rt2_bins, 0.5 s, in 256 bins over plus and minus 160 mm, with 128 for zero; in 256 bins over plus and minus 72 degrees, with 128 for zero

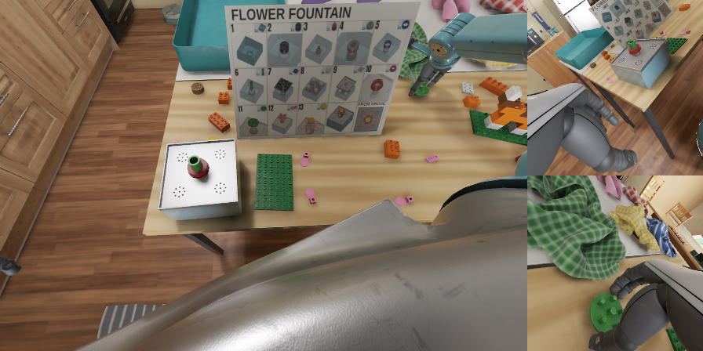R 450 -726 21, 0 -1 -100, 14 -99 1, 66, tips 15 6 124, 24 87 125, 7 87 126. L 291 324 162, -14 -13 -98, -76 65 2, 28, tips 15 -17 124, 15 -77 126, 7 -43 74. Base. Camera 147 -26 489, 42 -19 -89, -41 -91 0

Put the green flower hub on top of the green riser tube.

0 128 128 127 128 128 128 124 128 135 128 128 121 128 128 120 128 128 128 128 128 128 128 181 128 128 128 128 128 128 128 128 128 128 128 128
